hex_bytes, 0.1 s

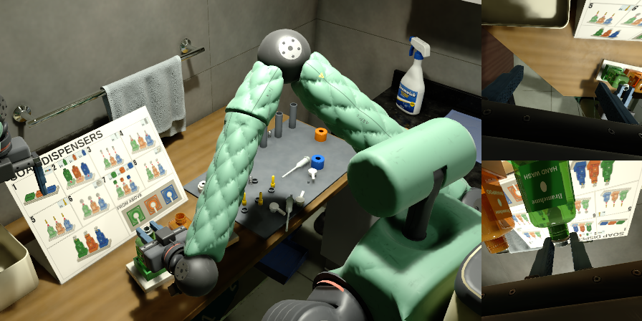R -222 808 830, -61 15 78, -78 0 -62, 25. L -456 639 741, 0 100 0, 80 0 61, 110. Camera 1776, 0 59 81, 100 1 0

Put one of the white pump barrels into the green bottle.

800800800800800800A2E800800800800800800000
